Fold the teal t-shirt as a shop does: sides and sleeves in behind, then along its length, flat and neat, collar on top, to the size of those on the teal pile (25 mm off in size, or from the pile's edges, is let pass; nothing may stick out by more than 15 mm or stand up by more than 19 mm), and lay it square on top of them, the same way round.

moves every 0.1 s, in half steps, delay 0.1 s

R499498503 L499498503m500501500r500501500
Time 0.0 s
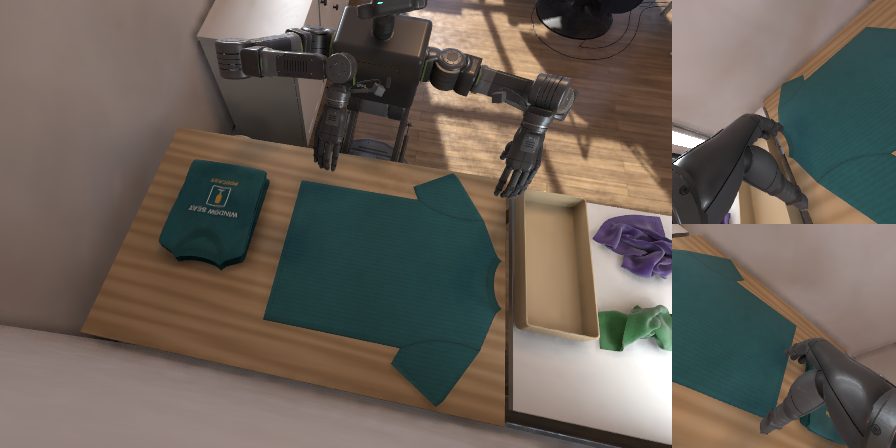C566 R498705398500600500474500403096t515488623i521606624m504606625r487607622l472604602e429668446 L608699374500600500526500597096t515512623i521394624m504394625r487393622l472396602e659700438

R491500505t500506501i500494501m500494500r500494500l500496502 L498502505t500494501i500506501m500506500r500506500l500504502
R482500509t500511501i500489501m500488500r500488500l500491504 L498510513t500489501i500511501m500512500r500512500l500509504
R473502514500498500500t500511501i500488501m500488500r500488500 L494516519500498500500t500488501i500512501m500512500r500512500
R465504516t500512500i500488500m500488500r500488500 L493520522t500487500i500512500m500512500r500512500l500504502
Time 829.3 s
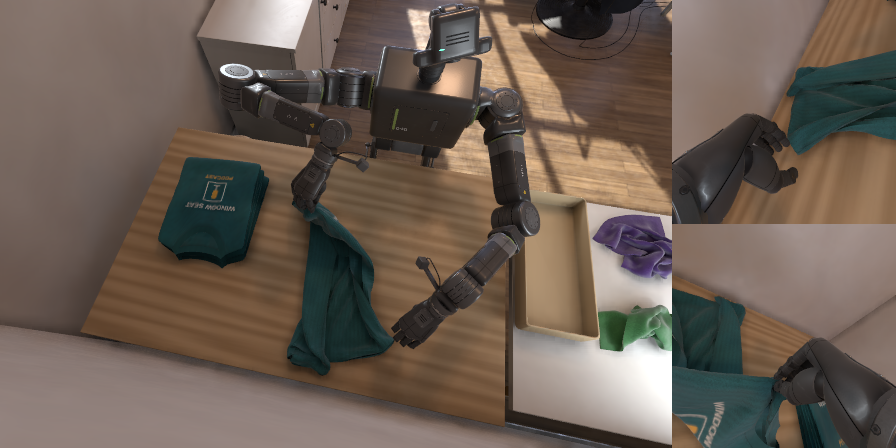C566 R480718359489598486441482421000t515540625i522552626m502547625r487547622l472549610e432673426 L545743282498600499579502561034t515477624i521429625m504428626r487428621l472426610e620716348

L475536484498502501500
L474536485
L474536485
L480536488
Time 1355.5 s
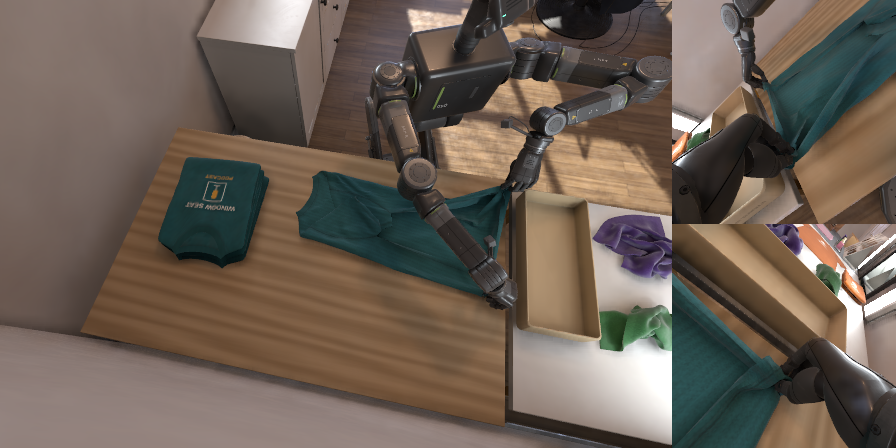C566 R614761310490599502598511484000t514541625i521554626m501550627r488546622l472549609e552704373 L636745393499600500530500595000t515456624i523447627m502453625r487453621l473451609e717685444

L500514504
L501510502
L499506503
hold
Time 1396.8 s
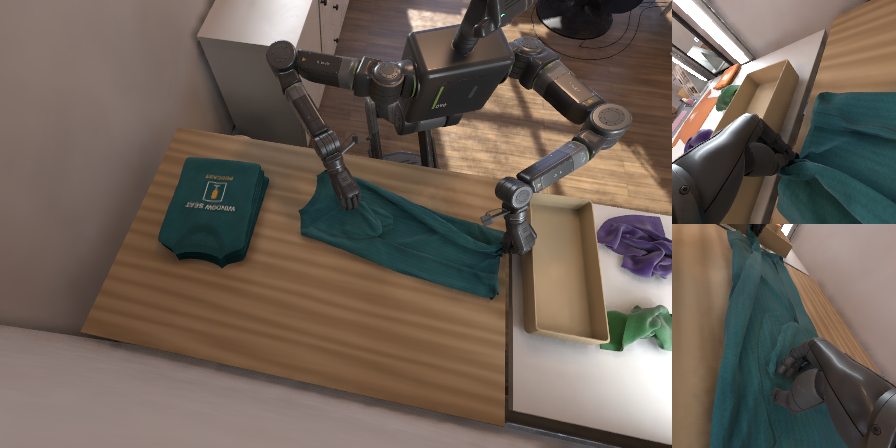C566 R509763389504600495555494417022t515529625i521565626m504566626r488565622l472568609e456697476 L629755341500600500444500583000t512452623i522453625m501449627r487453622l472451610e679690406

R505498497t500505500i500494500m500494500r500495500l500495500
R504498495t500506500i500494500m500494500r500495500l500495500e499508494
R504498495t500506500i500493500m500494500r500495500l500495500
R504498498t500506499i500493499m500494499r500495500l500495500
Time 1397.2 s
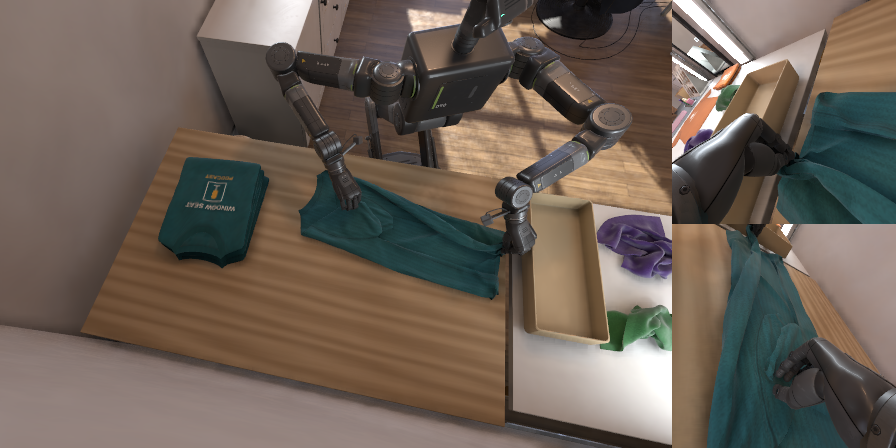C566 R510763388504600495555494417007t515536625i521557626m504559626r488558622l472561609e456698474 L629755341500600500444500583000t512452623i522453625m501449627r487453622l472451610e679690406

R504498498t500506499i500493499m500494499r500495500l500495500
R505498497t500506500i500494499m500494500r500495500l500495500
R504498495i500494499m500495500r500495500l500495500
R505498497t500507500m500495500r500494500l500495500
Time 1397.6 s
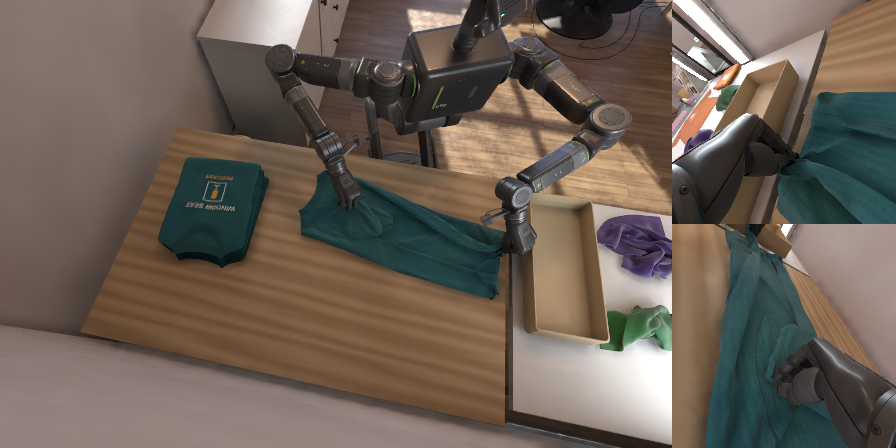C566 R511763387504600495555494417000t515539625i521552626m504553626r487553622l472555609e456698473 L629755341500600500444500583000t512452623i522453625m501449627r487453622l472451610e679690406

R504498498t500506498i500497499m500498499r500495500l500494500
Rt501519493i499489496m501495497
Rt503535485i497481491m501490495
Rt505544478i496477488m501487494
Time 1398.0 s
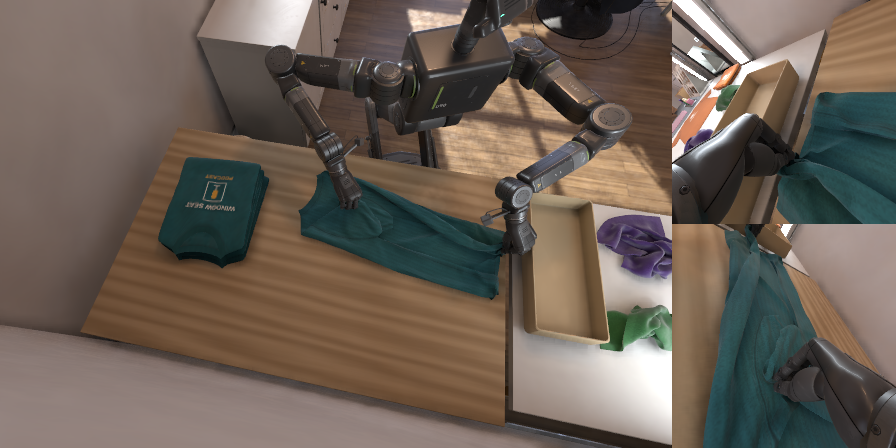C566 R511763386504600495555494417000t515540626i522550626m504551625r487547622l472549609e455698472 L629755341500600500444500583000t512452623i522453625m501449627r487453622l472451610e679690406

Rt505542479i496477489
hold
hold
hold
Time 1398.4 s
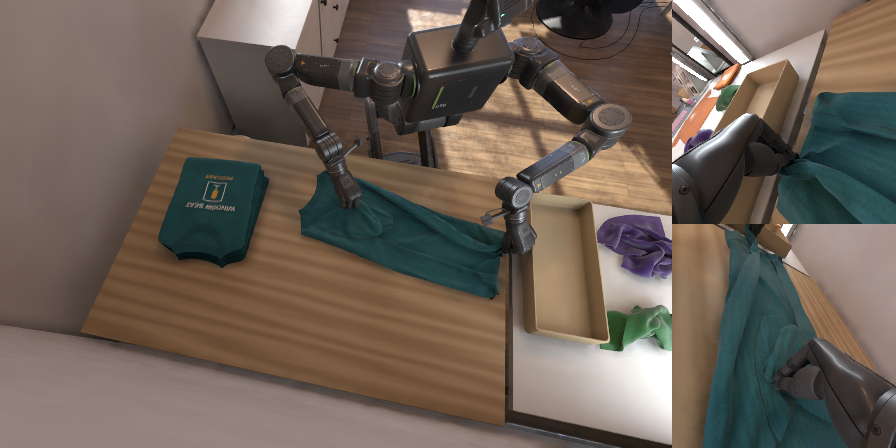C566 R511763386504600495555494417000t515543625i522551626m507551627r487547622l472548609e455698472 L629755341500600500444500583000t512452623i522453625m501449627r487453622l472451610e679690406

hold
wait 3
R503492501
R502484499
R501478497
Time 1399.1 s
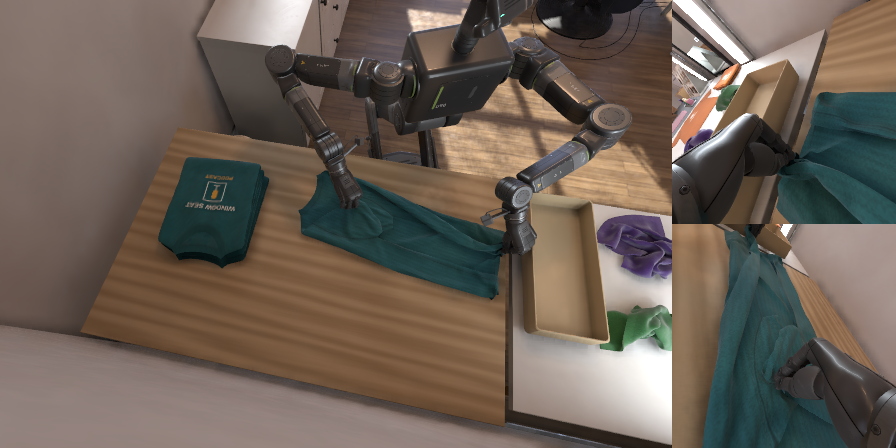C566 R511762386504600495555494417000t515543625i522551626m507551627r487547622l472548609e455698473 L629755341500600500444500583000t512452623i522453625m501449627r487453622l472451610e679690406

R501474497
R500472496
R501472493
R499470489
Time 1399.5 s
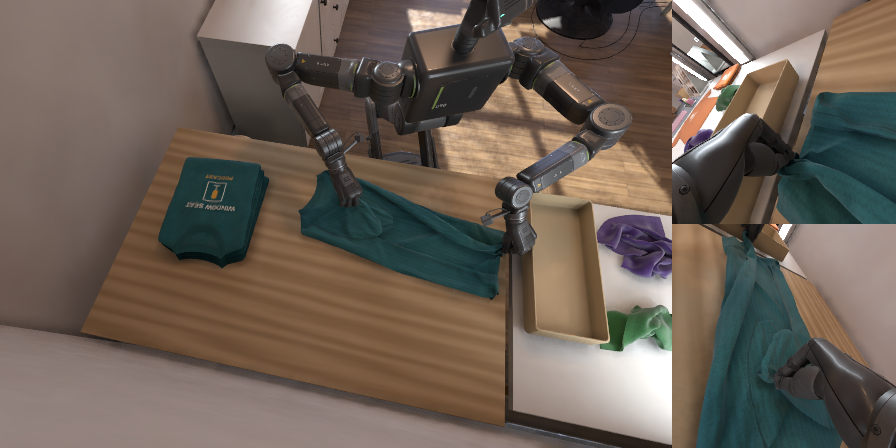C566 R511756385504600495555494417000t515543625i522551626m507551627r487547622l472548609e455697473 L629755341500600500444500583000t512452623i522453625m501449627r487453622l472451610e679690406

R498470488e498506492
R495470487e498508492
R495472487e499506489
R497476486
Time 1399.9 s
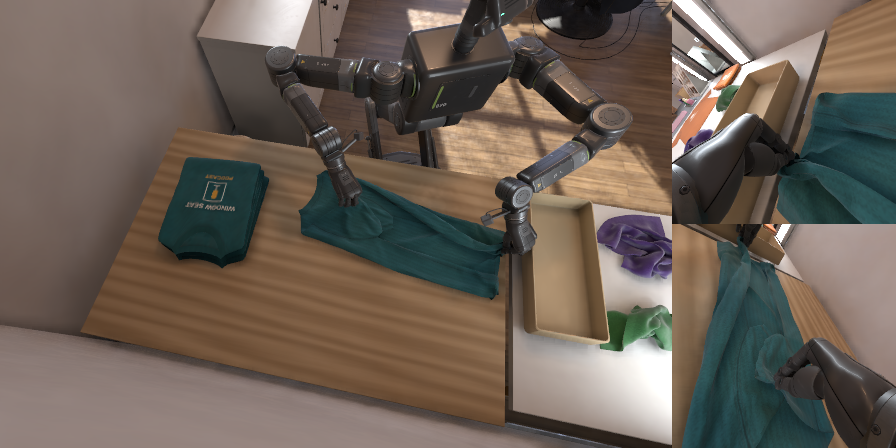C566 R510751382504600495555494417000t515543625i522551626m507551627r487547622l472548609e455698471 L629755341500600500444500583000t512452623i522453625m501449627r487453622l472451610e679689406

R497478486
R498480488
R496484488
R499490494
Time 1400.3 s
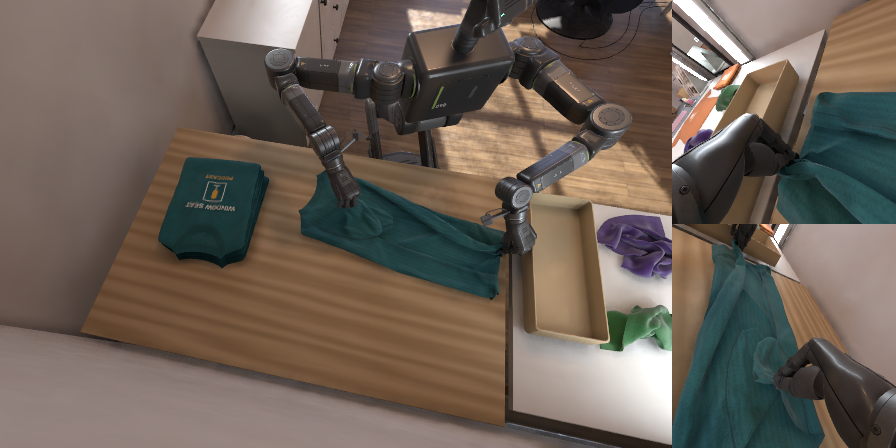C566 R509747379504600495555494417000t515543625i522551626m507551627r487547622l472548609e455699469 L629755341500600500444500583000t512452623i522453625m501449627r487453622l472451610e679690406

hold
hold
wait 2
R497492495501504502500
R495486487501508502500
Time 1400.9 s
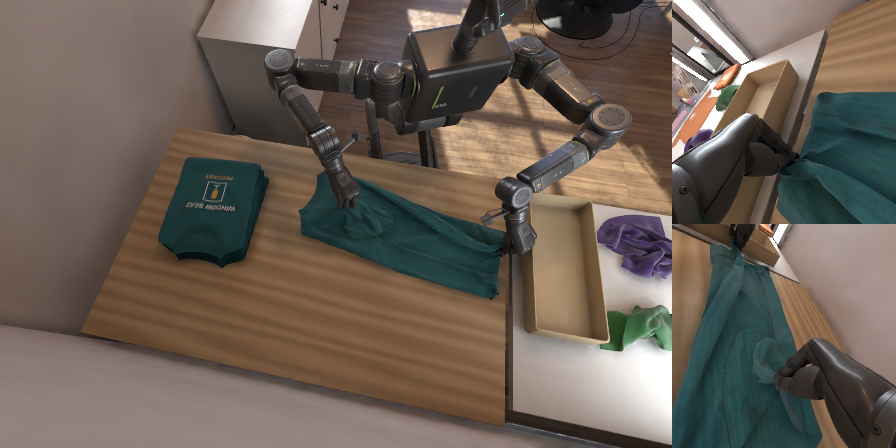C566 R509746379504600495555494417000t515543625i522551626m507551627r487547622l472548609e454699468 L629755341500600500444500583000t512452623i522453625m501449627r487453622l472451610e679690406

R493482483500512500500
R492480481500512500500
R491478480500514500500
R491480478501514502500
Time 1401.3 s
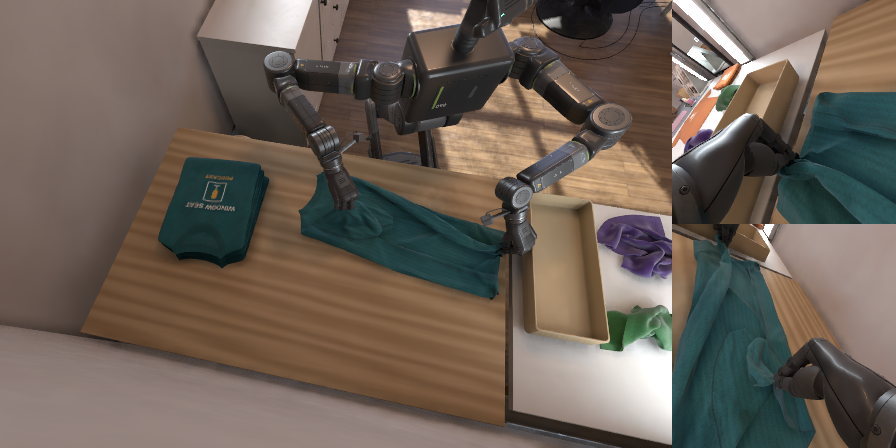C566 R507743375503600496549495413000t515543625i522551626m507551627r487547622l472548609e454698465 L629755341500600500444500583000t512452623i522453625m501449627r487453622l472451610e679690406

R491482478501514502500
R492482477501516502500
R494486476500518500500
R493490474500518500500
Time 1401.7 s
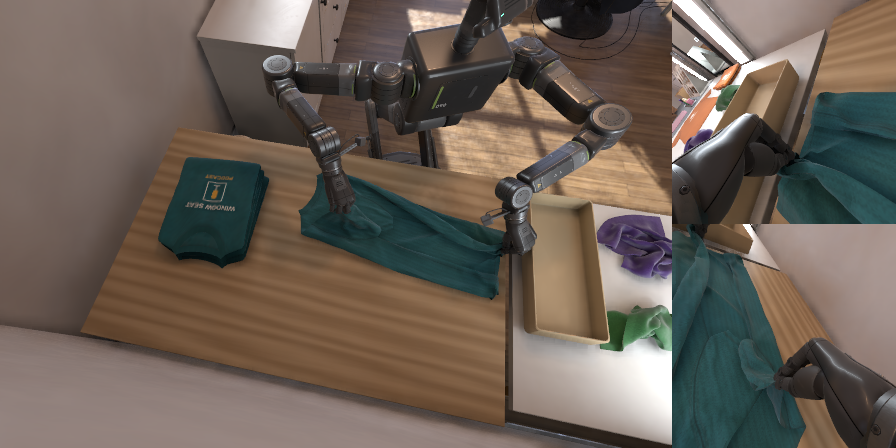C566 R504739370502600496539496408000t515543625i522551626m507551627r487547622l472548609e453698460 L629755341500600500444500583000t512452623i522453625m501449627r487453622l472451610e679690406

R491492475503518501500
R492494477503518501500
R494494476500520500500
R494494476500520500500
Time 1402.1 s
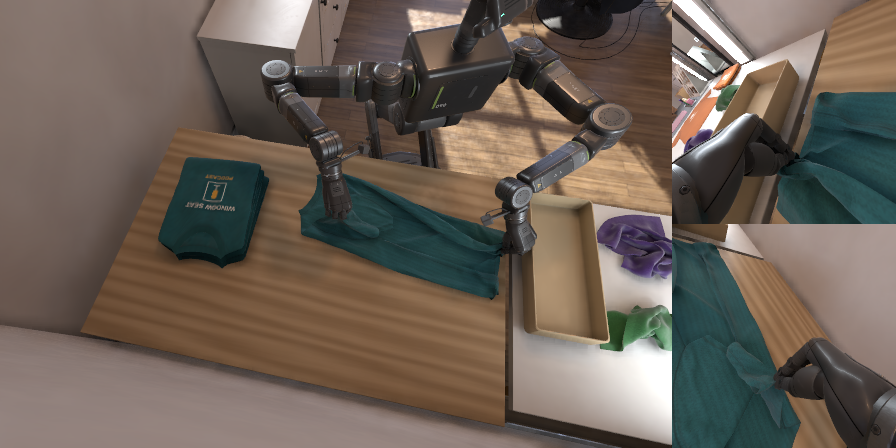C566 R502738364501600498525497403000t515543625i522551626m507551627r487547622l472548609e453697453 L629755341500600500444500583000t512452623i522453625m501449627r487453622l472451610e679690406

R494494476501522502500
R494496476503522501500
R493496474503522501500
R493496474501522502500
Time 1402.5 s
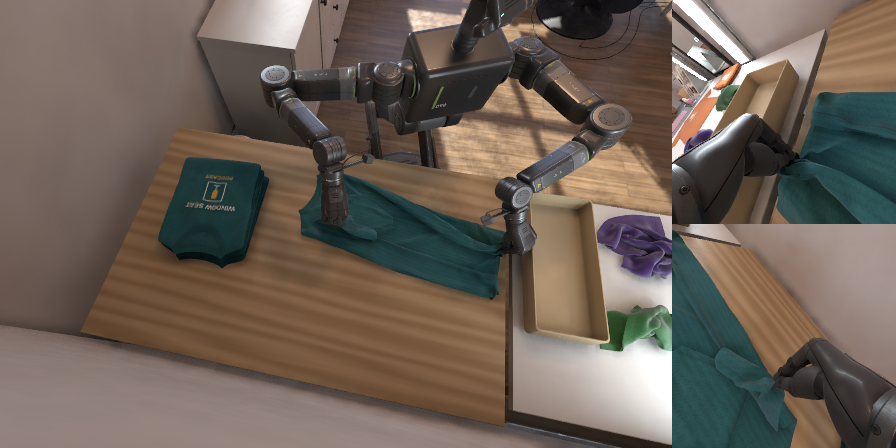C566 R501738359501600499511499401000t515543625i522551626m507551627r487547622l472548609e453697448 L629755341500600500444500583000t512452623i522453625m501449627r487453622l472451610e679690406

R494498472501522502500
R494498472500522500500
R494500472500522500500
R492504472500524500500
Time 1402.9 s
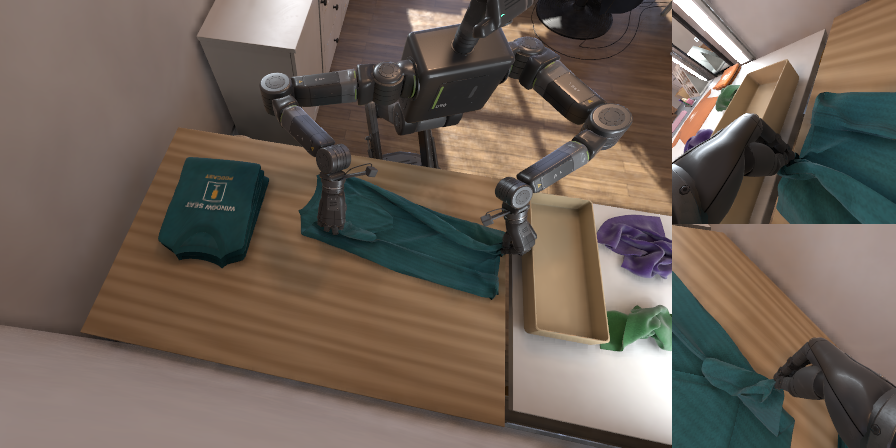C566 R499738352500600500495500400000t515543625i522551626m507551627r487547622l472548609e454696441 L629755341500600500444500583000t512452623i522453625m501449627r487453622l472451610e679690406

R492508472498524501500
R492510472498522501500
R494512472500522500500
R495514473500522500500
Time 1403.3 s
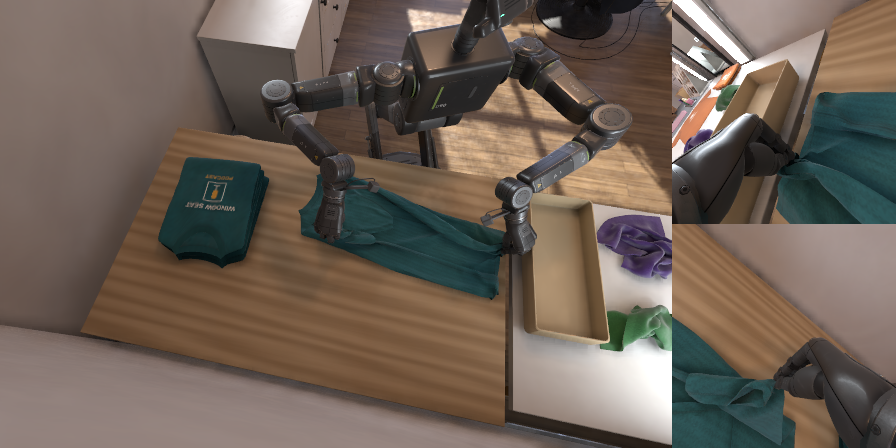C566 R497740346500600499478500402000t515544625i522551626m507551627r487547622l472548609e455696434 L629755341500600500444500583000t512452623i522453625m501449627r487453622l472451610e680690406

R493514474498522501500
R494514476498520501500
R494516476500520500500
R495516478500520500500
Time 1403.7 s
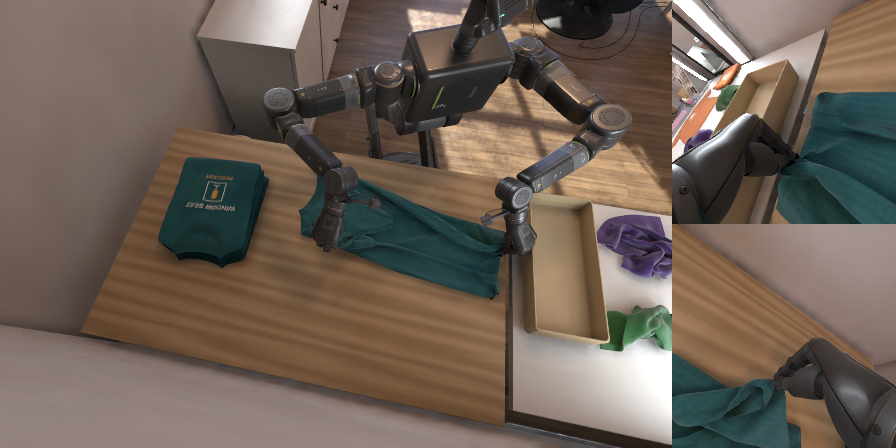C566 R495743339500600499463499407000t515544625i522551626m507551627r487547622l472548609e457697427 L629755341500600500444500583000t512452623i522453625m501449627r487453622l472451610e680690406

R495518478501518502500
R496520480501518502500
R495522482498518501500
R496522484498516501500
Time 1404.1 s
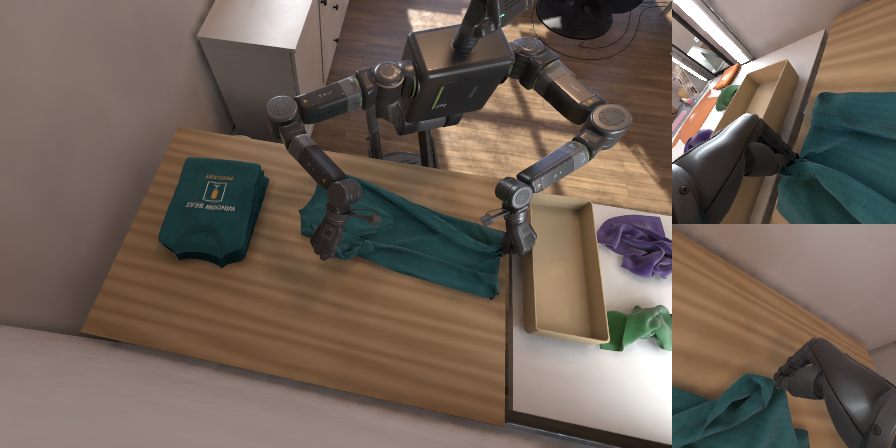C566 R494748334500600500450500413000t516544625i522552626m507551627r487547622l472548609e460698421 L629755341500600500444500583000t512452623i522453625m501449627r487453622l472451610e680690406

R496524484500514500500
R496524484500514500500
R497524486498512501500e511500478
R496522488498512501500
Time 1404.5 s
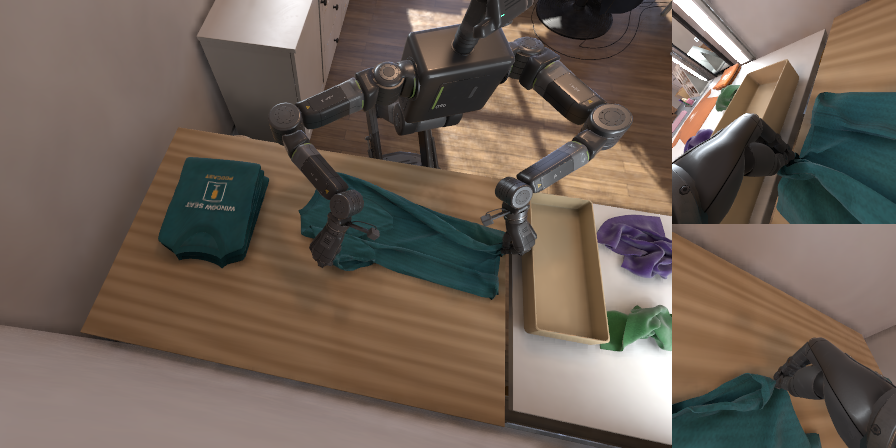C566 R493754330500600500441500420000t516544625i522552626m507551627r487547622l472548609e462700416 L629755341500600500444500583000t512452623i522453625m501449627r487453622l472451610e680690406

R499518489500510500500
R498518492500508500500
R500510496
R500500500500502500500
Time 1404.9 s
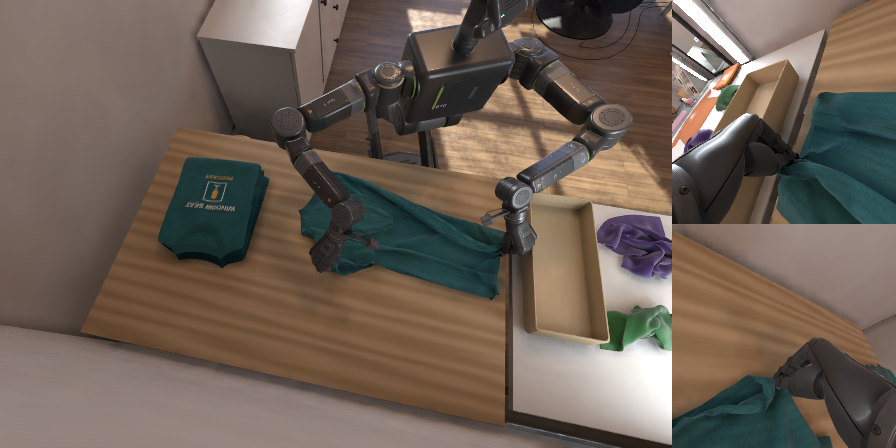C566 R492759327500600500435500424000t516545625i522552626m507551627r487547622l472548609e464700412 L629755341500600500444500583000t512452623i522453625m501449627r487453622l472451610e680690406

hold
hold
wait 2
R501498502t504533483i497479491m498488493r500502500l500502500
R500498500t501514493i499494497m498500497r499510501l499509501
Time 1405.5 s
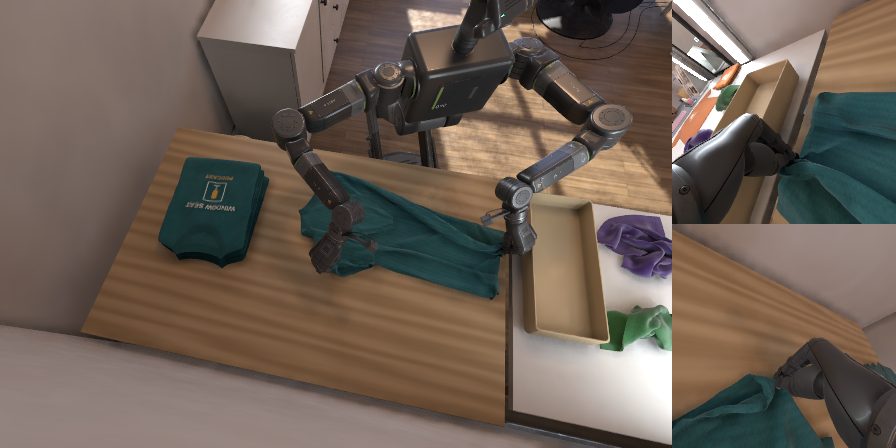C566 R492759327500600500434500425000t516545625i522552626m507551627r487547622l472548609e464700412 L629755341500600500444500583000t512452623i522453625m501449627r487453622l472451610e680690406

R497500499t500490499i500509500m498512498r500515500l499516501
R496500497t500481500i499515500m499520501r500516500l500517500
R496500497t501479499i498517499m499516499r501510499l501511499
R497500499t500486500i499511498m499508499r500508500l501506499
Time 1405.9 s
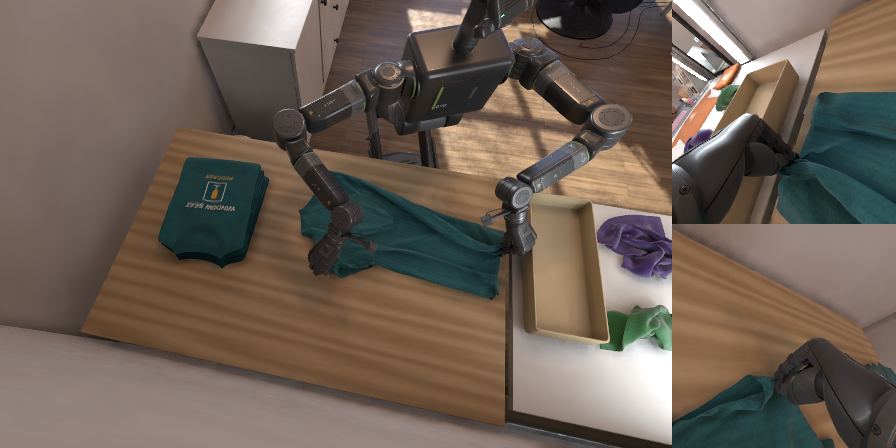C566 R491760326500600500434500425008t515538624i522559626m505562626r487561622l471563610e464700412 L629755341500600500444500583000t512452623i522453625m501449627r487453622l472451610e680690406

R497500499t500495500i500504499m500501499l501504500
R497500499t500500501i501500500r500503500
R499500498t500501500m500499500
R499498498i500499500m500499500
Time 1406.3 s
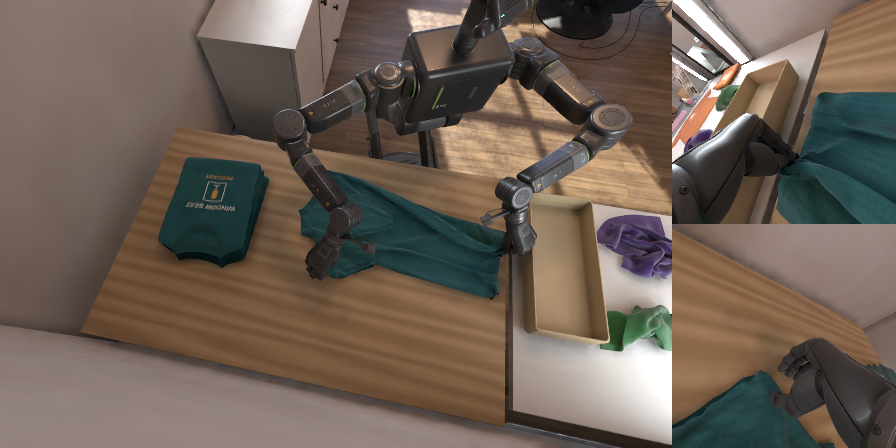C566 R490761326500600500434500425030t515524624i521569625m504569625r487569622l472570610e465701412 L629755341500600500444500583000t512452623i522453625m501449627r487453622l472451610e680690406

hold
hold
hold
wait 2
R501480502t500497500i500504500m500504500r500504500l500504500
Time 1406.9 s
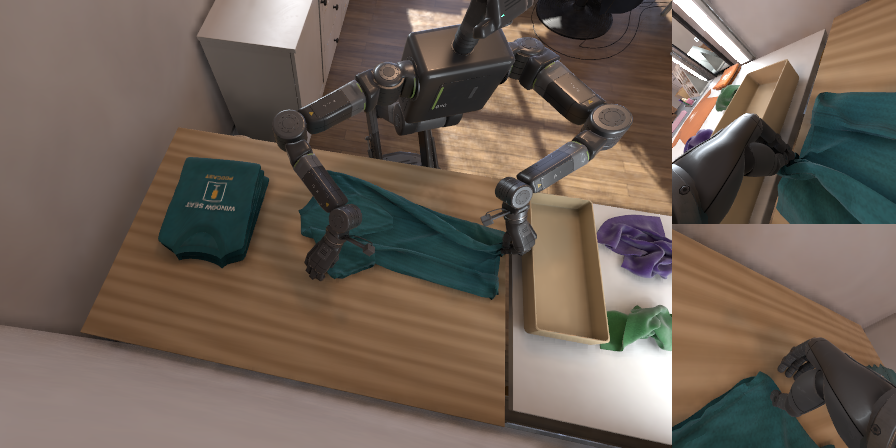C566 R490761325500600500434500425028t515525624i521568625m504568625r488569622l473570610e465701411 L629755341500600500444500583000t512452623i522453625m501449627r487453622l472451610e680690406

R502462504500498500500t500496500l500505500
R502452504500496500500
R501454506500494500500
R501464506500492500500
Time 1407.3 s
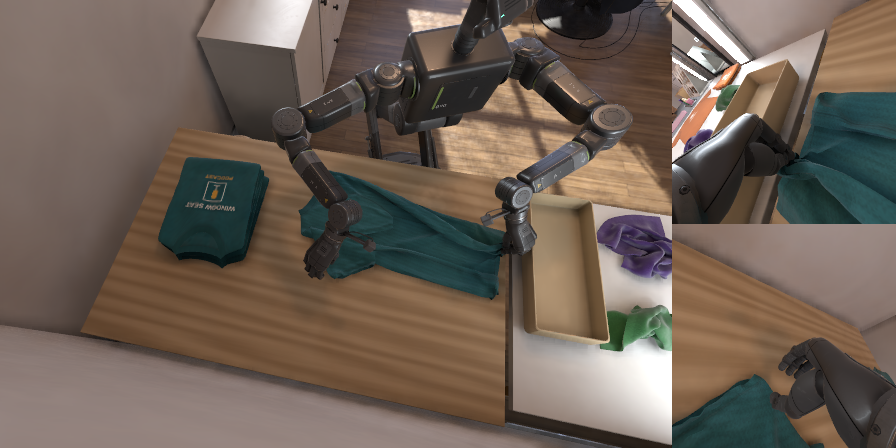C566 R490754325500600500436500424036t515521624i521572625m504572625r488573622l473575610e464700412 L629755341500600500444500583000t512452623i522453625m501449627r487453622l472451610e680690406

R501474506500486500500
R504480507500480500500
R503482510498476501500
R504484512498474501500
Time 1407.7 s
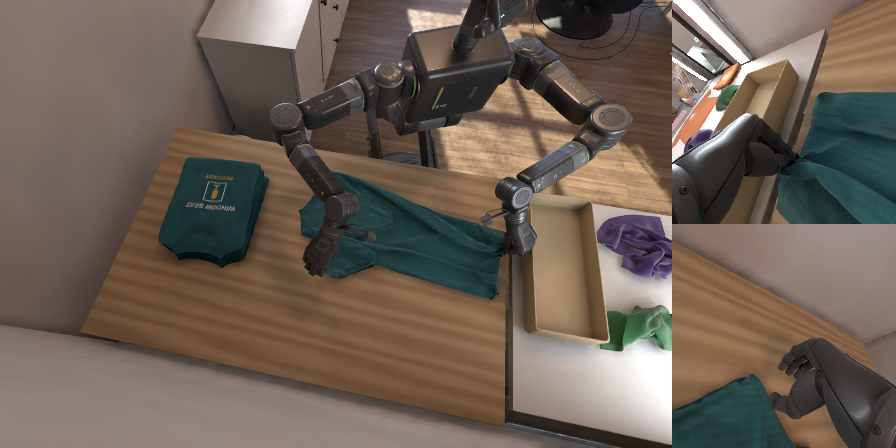C566 R490748327500600500447500415036t515521624i521572625m504572625r488573622l473575610e462698416 L629755341500600500444500583000t512452623i522453625m501449627r487453622l472451610e680690406

R505484513500472500500
R507484517500472500500
R506486520500470500500
R507486521500468500500
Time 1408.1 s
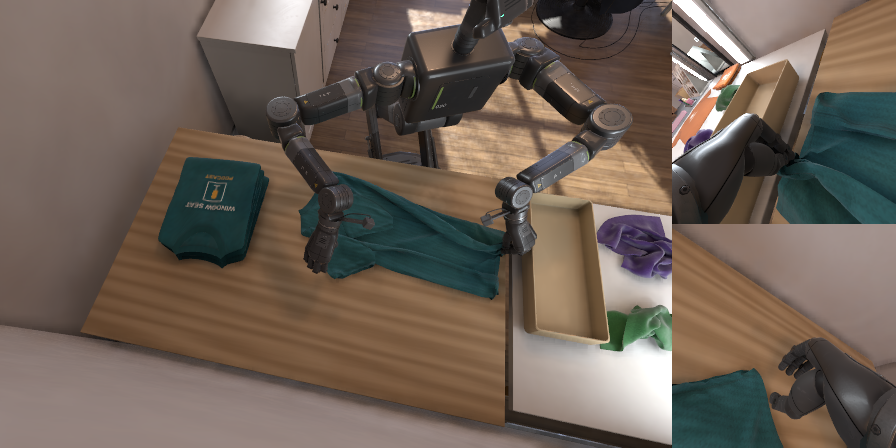C566 R491746329500600500464499407036t515521624i521572625m504572625r488573622l473575610e460698420 L629755341500600500444500583000t512452623i522453625m501449627r487453622l472451610e680690406

R508486523500468500500
R509488525500468500500
R508490528499466498500
R508490528499464498500
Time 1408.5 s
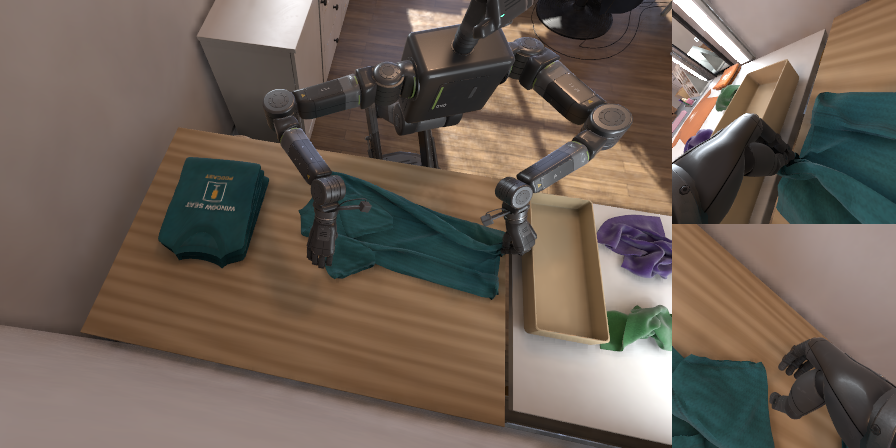C566 R493744335500600499491499400036t515521624i521572625m504572625r488573622l473575610e457697429 L629755341500600500444500583000t512452623i522453625m501449627r487453622l472451610e680690406

R508490528500464500500
R509492529500464500500
R510494528500464500500
R510496527500464500500
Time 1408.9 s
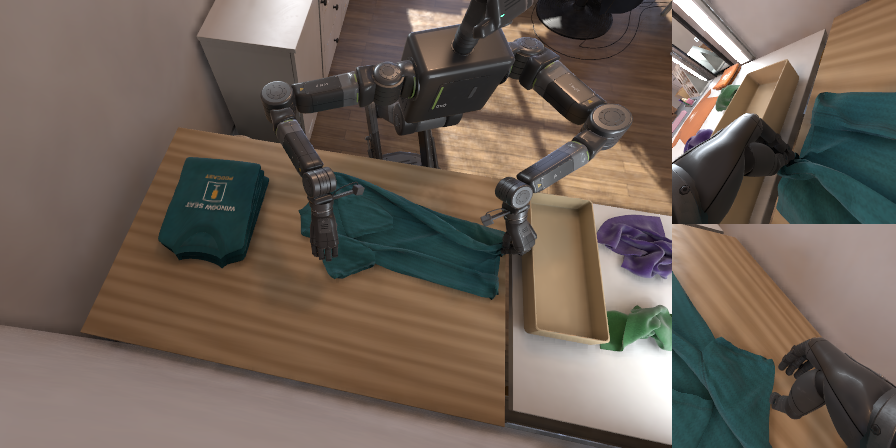C566 R494743340500600499514499401036t515521624i521572625m504572625r488573622l473575610e455697434 L629755341500600500444500583000t512452623i522453625m501449627r487453622l472451610e680690406

R510496527502462499500
R506496524502462499500
R506498524500462500500
R508498523498464501500
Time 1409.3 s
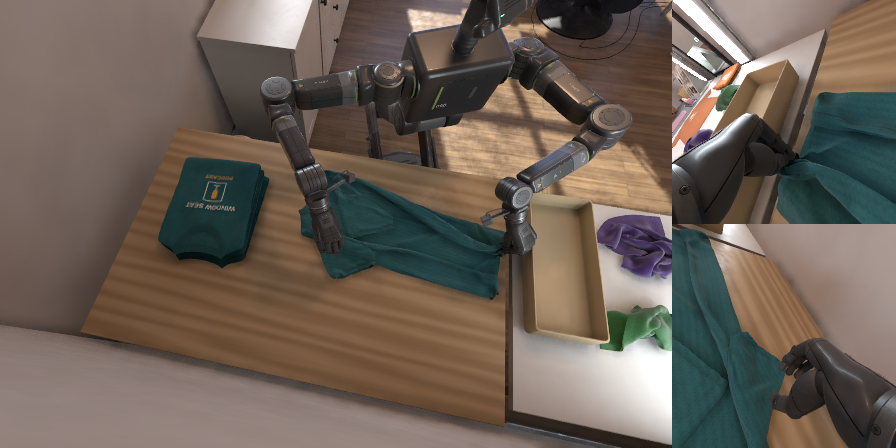C566 R496742345501600500545500411036t515521624i521572625m504572625r488573622l473575610e455696438 L629755341500600500444500583000t512452623i522453625m501449627r487453622l472451610e680690406

R508498523500464500500
R508500523500464500500
R508502523500464500500
R508502523500464500500
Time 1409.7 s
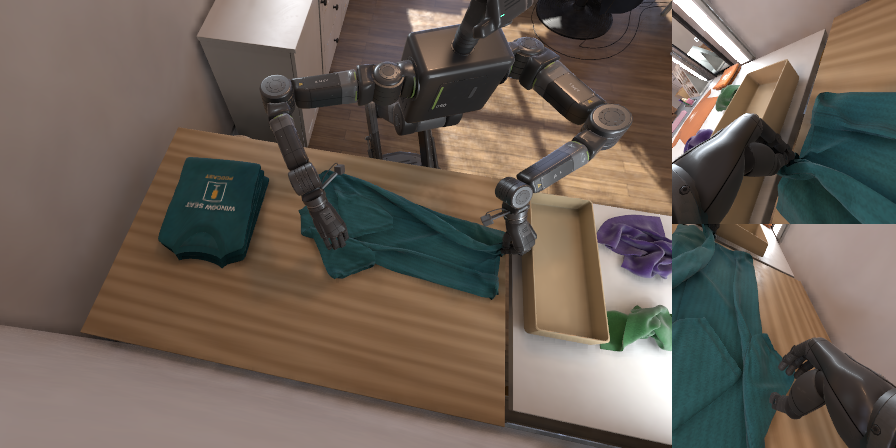C566 R497743349501600500564499423036t515521624i521572625m504572625r488573622l473575610e454696439 L629755341500600500444500583000t512452623i522453625m501449627r487453622l472451610e680690406

R508500523500466500500
R509502522500466500500
R507502521501466502500
R507504521501468502500
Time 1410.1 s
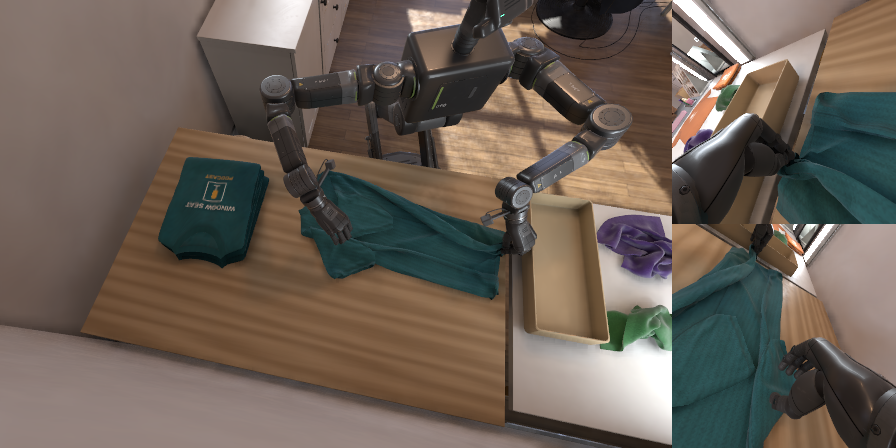C566 R499744354501600500582499443036t515521624i521572625m504572625r488573622l473575610e454696439 L629755341500600500444500583000t512452623i522453625m501449627r487453622l472451610e680690406

R508504519500470500500
R508504519500470500500
R508504519500472500500
R507504517500474500500
